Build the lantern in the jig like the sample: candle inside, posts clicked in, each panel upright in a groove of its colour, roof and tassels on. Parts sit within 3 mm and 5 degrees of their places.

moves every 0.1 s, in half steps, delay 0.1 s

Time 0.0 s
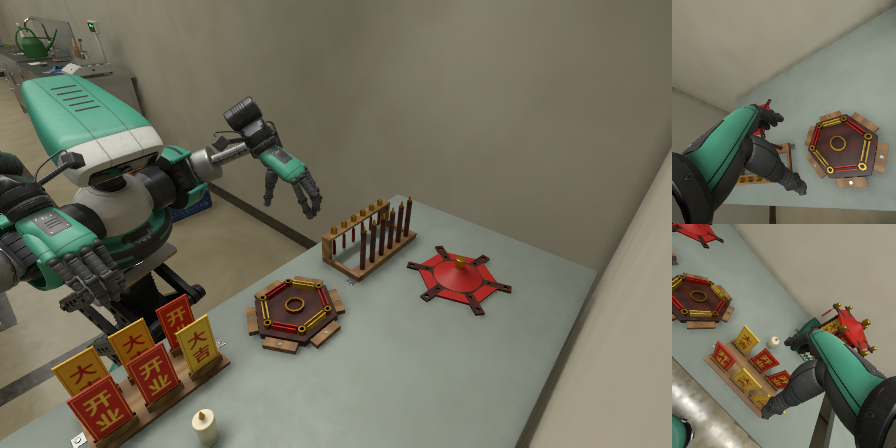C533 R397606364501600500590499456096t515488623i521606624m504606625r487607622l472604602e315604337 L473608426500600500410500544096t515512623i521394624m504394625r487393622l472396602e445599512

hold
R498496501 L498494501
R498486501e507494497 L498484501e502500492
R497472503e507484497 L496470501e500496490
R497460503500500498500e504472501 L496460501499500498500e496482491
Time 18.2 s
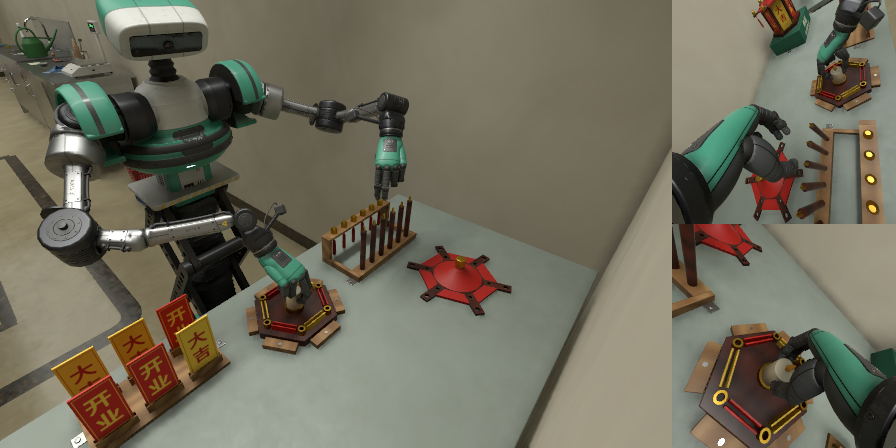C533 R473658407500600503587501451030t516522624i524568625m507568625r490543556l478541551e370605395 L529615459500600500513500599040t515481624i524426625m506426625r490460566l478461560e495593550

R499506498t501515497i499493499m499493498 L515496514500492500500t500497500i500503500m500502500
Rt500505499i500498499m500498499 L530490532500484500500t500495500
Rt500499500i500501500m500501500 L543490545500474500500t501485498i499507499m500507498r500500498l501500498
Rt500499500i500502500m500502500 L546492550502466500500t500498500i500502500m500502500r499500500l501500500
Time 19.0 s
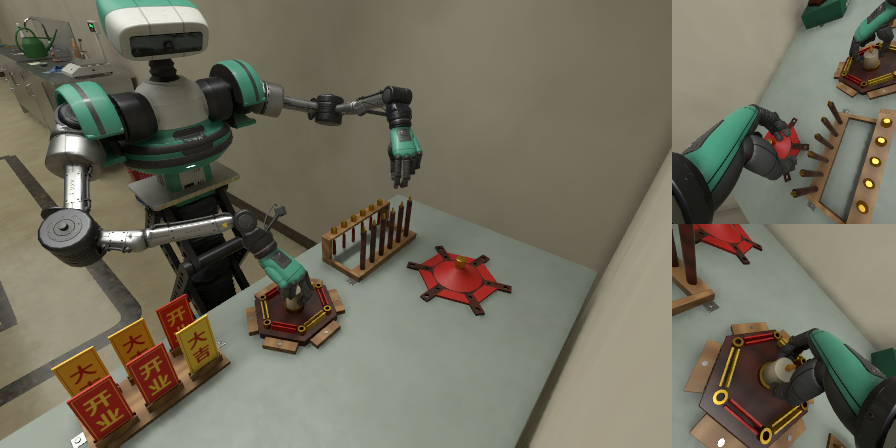C533 R473659407500600503587502451036t516519624i524570625m506571625r490543556l478541551e370606395 L542613472500600500481500598032t515476624i523429625m506429625r490460566l479461559e493590560

R500480500t500494500r500499504l501498505 L537520542500462500500
R500460500t499498500r500498507 L538526540500462500500
R500442500r500499504 L533536534502462500500
R498432500r500501503l500500502 L528546531502462500500
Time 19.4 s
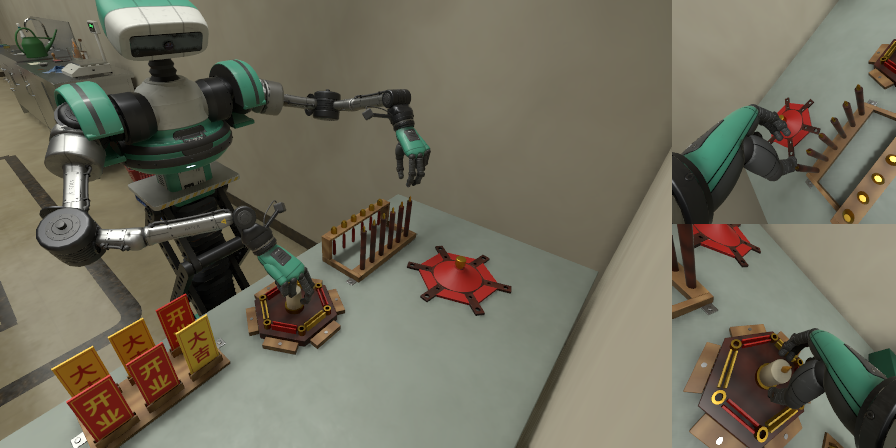C533 R473655407500600503587501451052t515512624i524580625m506580625r490541561l479539555e370605394 L550617481500600500455500589034t515477624i523428625m506428625r490460566l479461560e491588567

R493436488500496500500r500500502l500500502 L523562524500460498500
R481448477500490500500r500499503e478468478 L516574518500462498500
R466450453500484500500l500500502 L508590510500472500500
R451450435500478500500 L503600503500484500500e494518501
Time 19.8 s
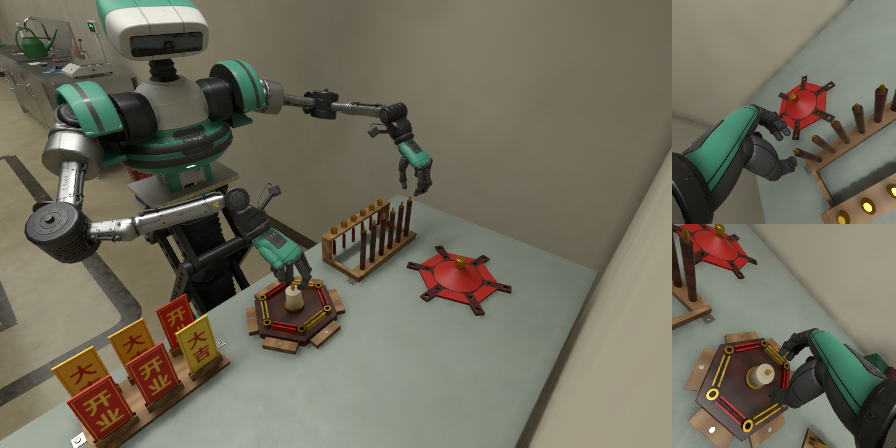C533 R471643405500600503588501453052t515513624i524580625m506581625r490541565l478539558e368599391 L555629486500600500432499573034t515477624i523428625m506428625r490460566l479461560e489589571

R442450423500472500500 L500600498
R439454418500470500500 L500586500
R440458416500468500500 L498562500
R438460416500466500500 L500534500
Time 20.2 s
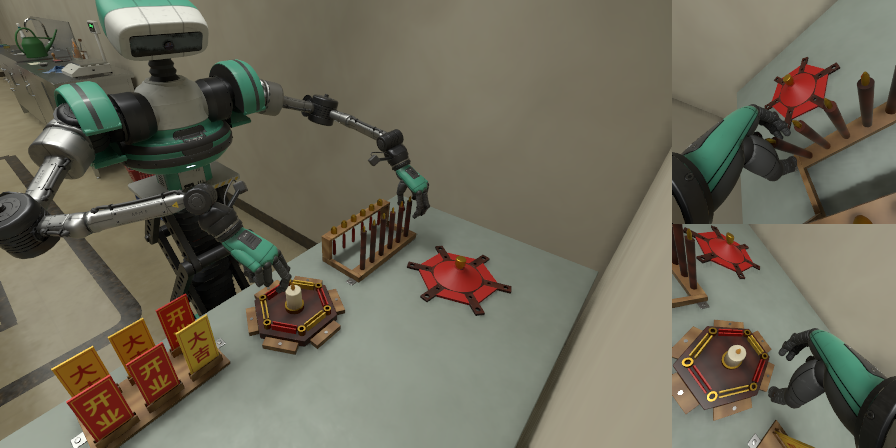C533 R460633390500600502595501470052t515513624i524580625m506581625r490540566l478539559e353592386 L556649486499600500427499568034t515477624i523428625m506428625r490460566l479461560e488594570

R438460416500464498500 L500516500
R436462415500464498500 L500512500
R436466415499466498500
R438468416498468500500
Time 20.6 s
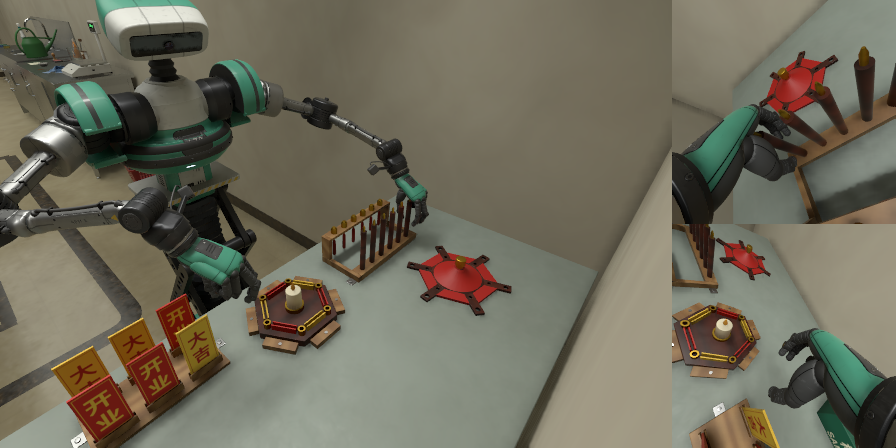C533 R446624372500600501600500494052t515513624i524580625m506581625r490540566l478539559e341586385 L556655486500600500427499568034t515477624i523428625m506428625r490460566l479461560e487595570

R437468417498470500500
R441468420500472500500e497484497
R450474433500480500500e501484496
R462482450498486500500
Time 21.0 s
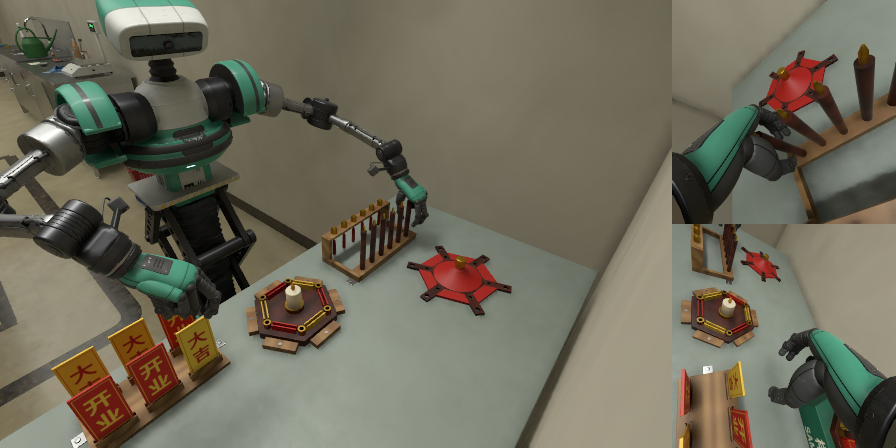C533 R433618355500600500599500515052t515513624i524580625m506581625r490540566l478539559e338583385 L556655486500600500427499568034t515477624i523428625m506428625r490460566l479461560e487596570

R480490473
hold
R500500500
hold
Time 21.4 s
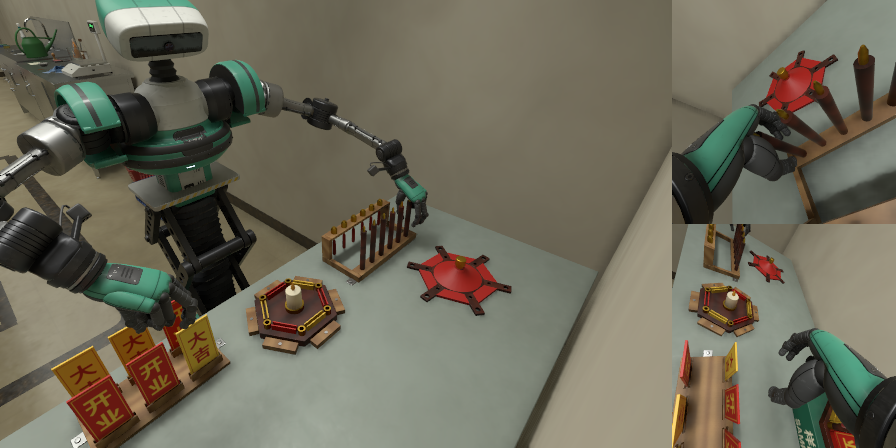C533 R428615348501600500598499521052t515513624i524580625m506581625r490540566l478539559e338582385 L556655486500600500427499568034t515477624i523428625m506428625r490460566l479461560e487596570

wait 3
R500500500
hold
hold
R500500500 L496500501500498500500
L493500503
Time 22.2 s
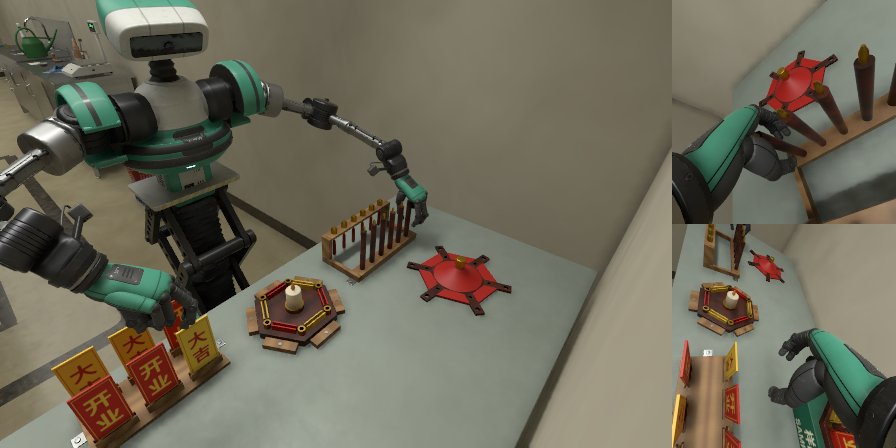C533 R428615348500600499598500521052t515513624i524580625m506581625r490540566l478539559e338582385 L556655486500600500427499568034t515477624i523428625m506428625r490460566l479461560e487596570

hold
hold
hold
Lt500496500i500505500m500504500
hold
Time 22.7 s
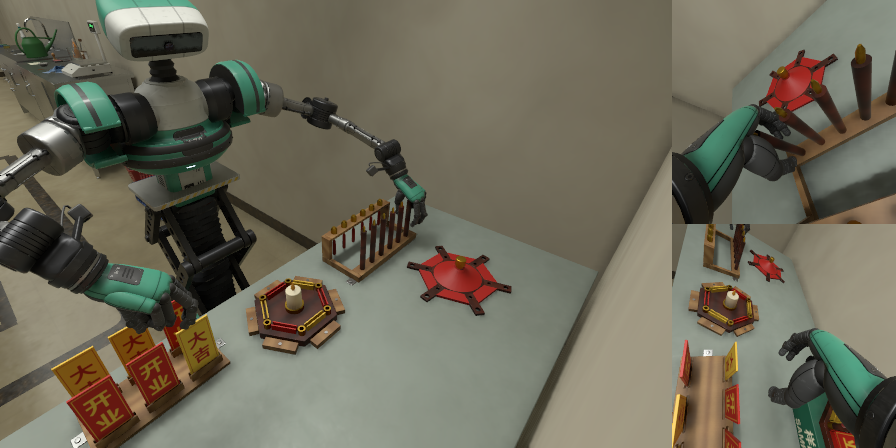C533 R428615348500600499598500521052t515513624i524580625m506581625r490540566l478539559e338582385 L555655487500600500426499568034t515477624i523429625m506428625r490460566l479461560e487595570

Lt500496500i500505500m500504500
Lt500497500i500505500m500504500
Lt500497500i500505500m500504500
Lt500497500i500505500m500504500
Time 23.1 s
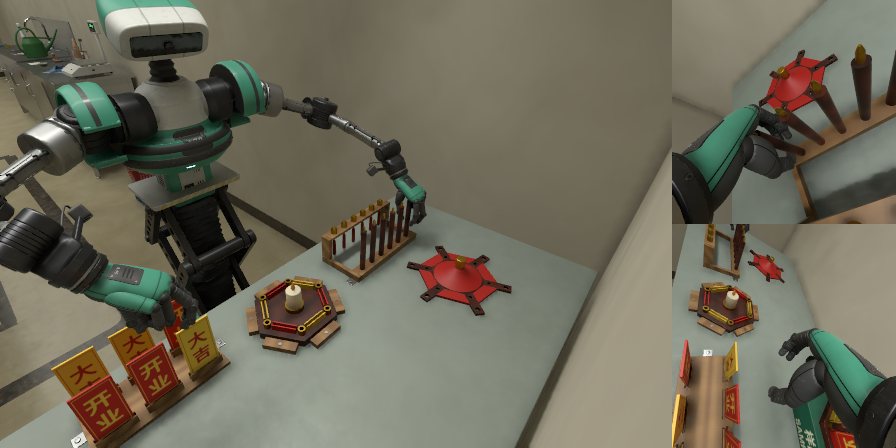C533 R428615348500600499598500521052t515513624i524580625m506581625r490540566l478539559e338582385 L555655487500600500426499568023t515473624i524435625m506434625r490460566l479461560e487595570

Lt500497500i500505500m500504500
Lt500497500i500505500m500504500
Lt500497500i500505500m500504500
Lt500497500i500505500m501504500
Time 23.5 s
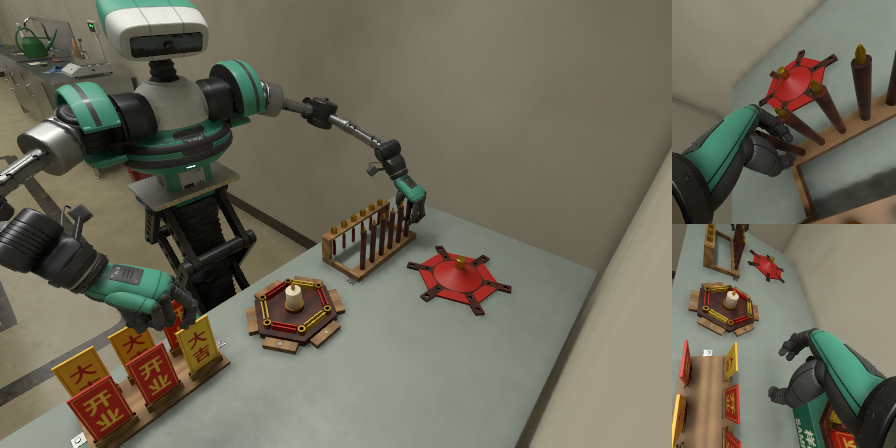C533 R428615348500600499598500521052t515513624i524580625m506581625r490540566l478539559e338582385 L555655487500600500426499568014t515469624i524441626m506439625r490460566l479461560e487595570

Lt500496500i500506500m501504500
Lt500501500i500506500m500505500
Lt500496499i499502499m500501499
Lt501488496i499504497m499504497r500500498l500500498
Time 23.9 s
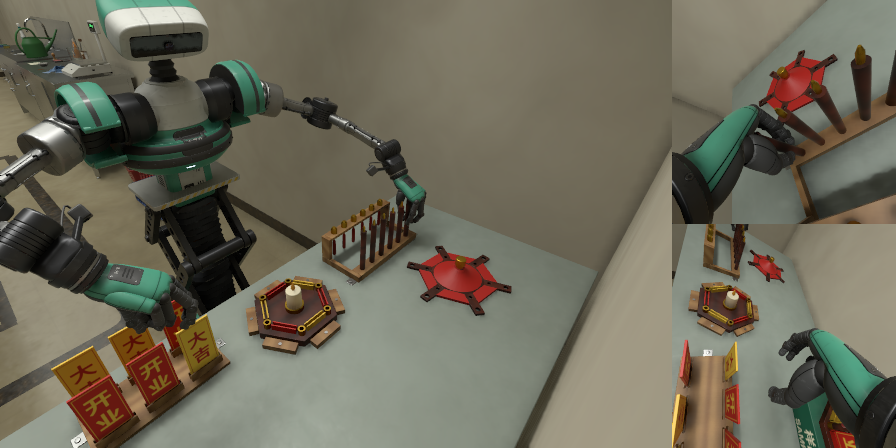C533 R428615348500600499598500521052t515513624i524580625m506581625r490540566l478539559e338582385 L555655487500600500426500568010t515469625i524446626m506443626r490460566l479461560e487595570

Lt502479493i498506496m499506496r500500497
Lt502480493i498508496m499508496r500500497l501500497
L498492500i498508497r500500497
L500480500m500509496r500500497l501499497
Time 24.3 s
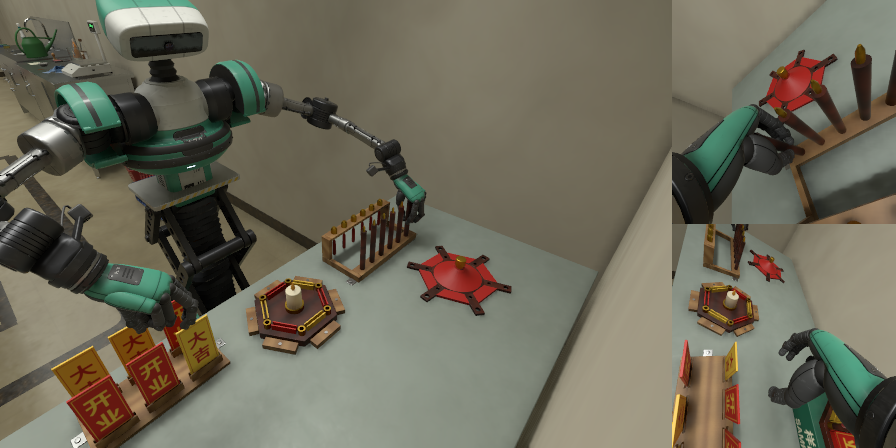C533 R428615348500600499598500521052t515513624i524580625m506581625r490540566l478539559e338582385 L555655487499600500426499568006t515465624i523446625m506442625r490460563l479461557e487595570

L500468500r500500497
L500458502r500500497l500500498
L500438502r500499497l500500498
L500414500
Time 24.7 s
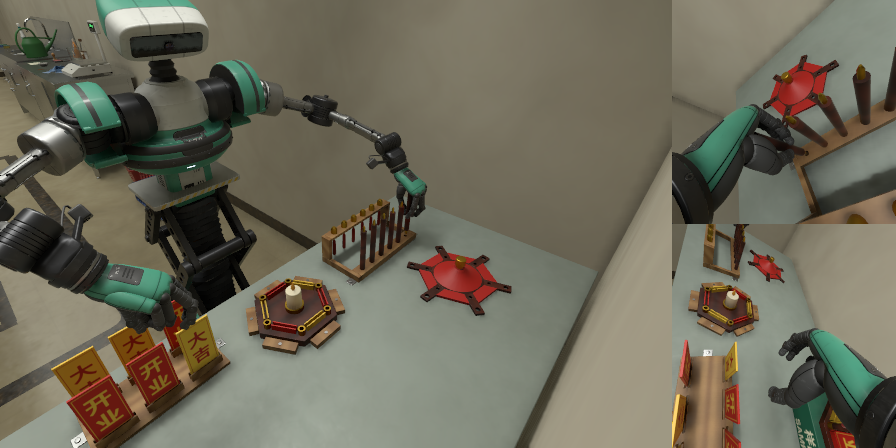C533 R428615348500600499598500521052t515513624i524580625m506581625r490540566l478539559e338582385 L555648487500600500426499568006t515465624i524447625m506442625r490460560l479460554e487593571

L500396500r500499498l500499498
L500386500
L495394497
L490412489r500499499l500499499
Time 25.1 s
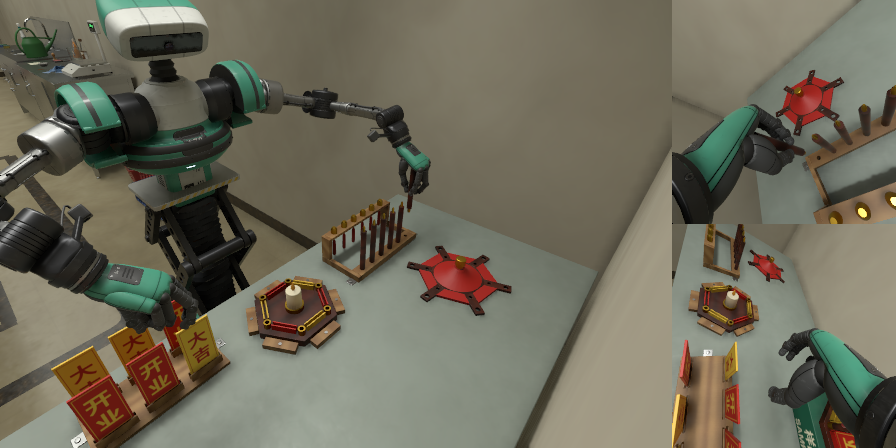C533 R428615348500600499598500521052t515513624i524580625m506581625r490540566l478539559e338582385 L555626487500600500426500567006t515465624i524447625m506442625r490459557l478459552e489588572

L482434473500502500500
L470450454
L454466434500504500500r499499499
L441480418500506500500e518512449
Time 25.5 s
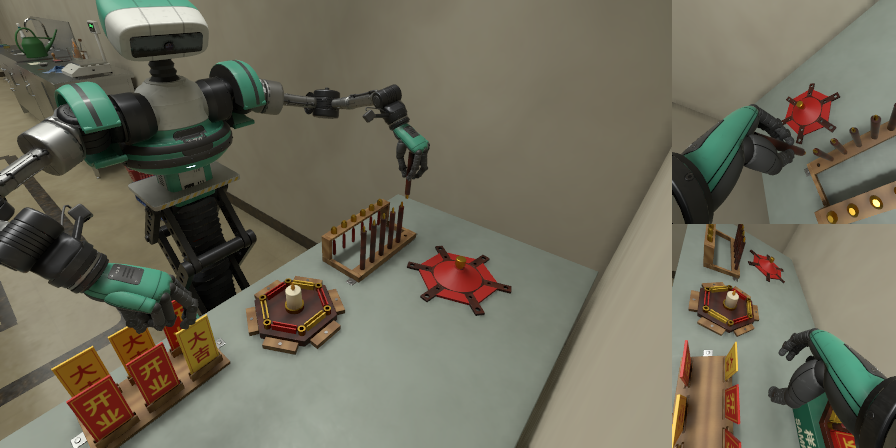C533 R428615348500600499598500521052t515513624i524580625m506581625r490540566l478539559e338582385 L550613480500600500427500568006t515465624i524447625m506442625r490458557l478458551e491587568

L436492407500506500500
L432500404500506500500
L432508404500506500500
L432512404498506500500
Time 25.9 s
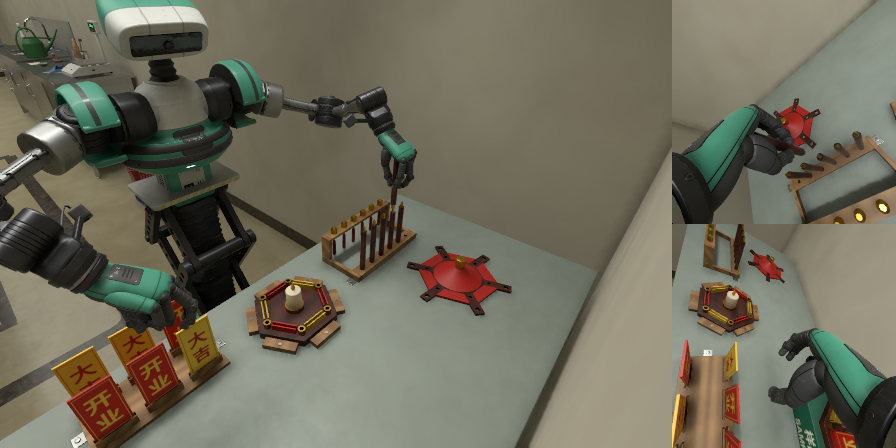C533 R428615348500600499598500521052t515513624i524580625m506581625r490540566l478539559e338582385 L536612461500600500430500571006t515465624i524447625m506442625r490458556l478458551e494591556

L434518404498506500500
L434522406500506500500
L434524406500506500500
L434526406500508500500
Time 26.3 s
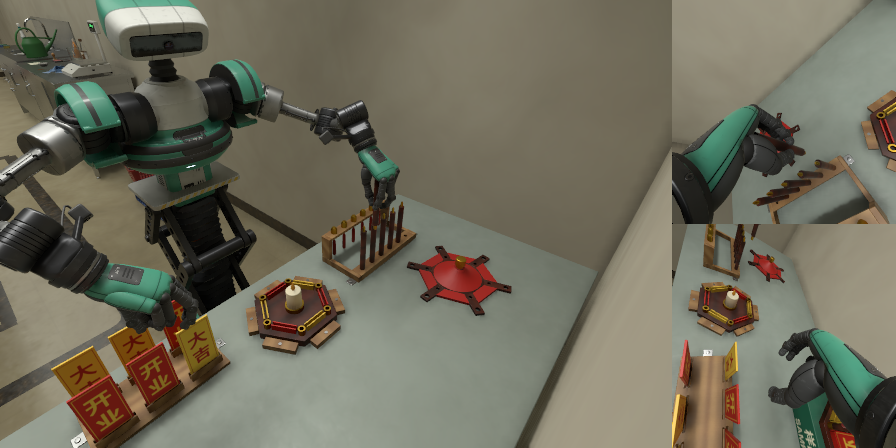C533 R428615348500600499598500521052t515513624i524580625m506581625r490540566l478539559e338582385 L522616441500600500433500574006t515465624i524447625m506442625r490458556l478458551e495596541

L434530406500508500500
L435530409498506500500e485510425
L435532409498506500500
L437534409498506500500
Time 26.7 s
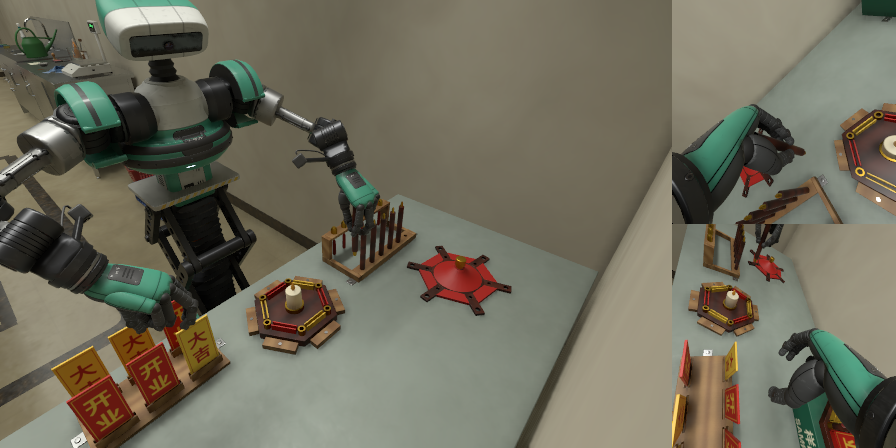C533 R428615348500600499598500521052t515513624i524580625m506581625r490540566l478539559e338582385 L509622421500600500437500578006t515465624i524447625m506442625r490458556l478458551e492600524

L435538409498506500500
L437540411500506500500
L437544411500506500500
L438546414498506500500
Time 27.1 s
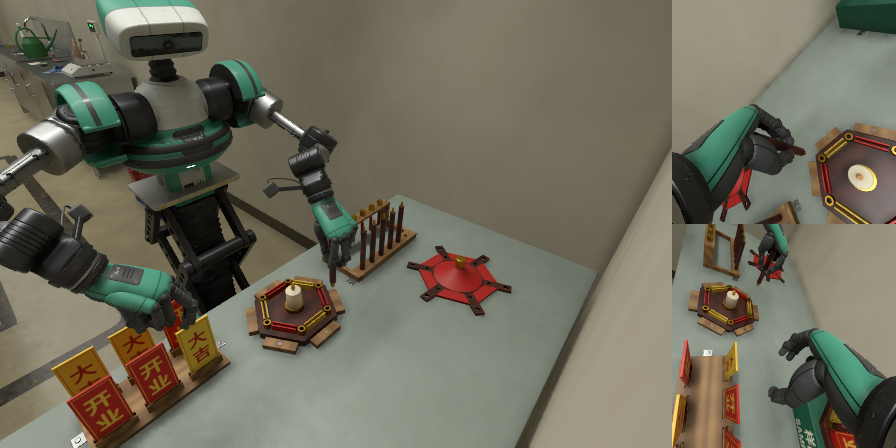C533 R428615348500600499598500521052t515513624i524580625m506581625r490540566l478539559e338582385 L495630402500600500441500580006t515465624i524447625m506442625r490458556l478458551e486602507

L444548421
L453548436498502500500e459498445
L469540456498502500500t500483494
L487526478
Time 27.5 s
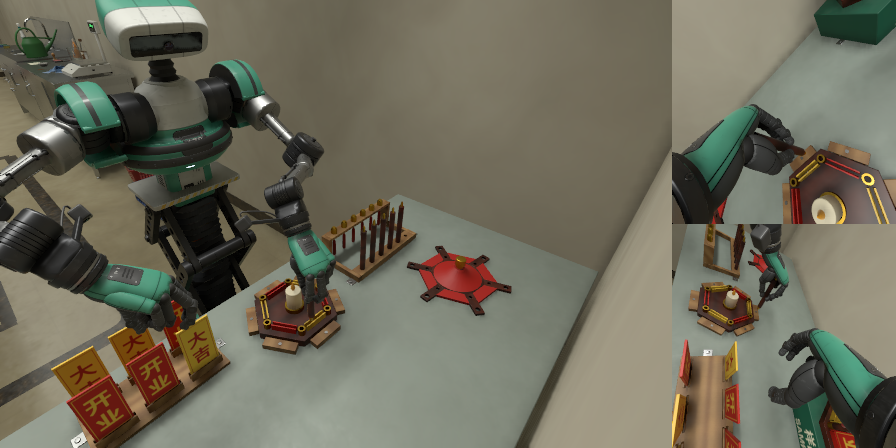C533 R428615348500600499598500521052t515513624i524580625m506581625r490540566l478539559e338582385 L484640387500600500443500582006t515465624i524447625m506442625r490458556l478458551e476602493

L496514493
hold
hold
hold
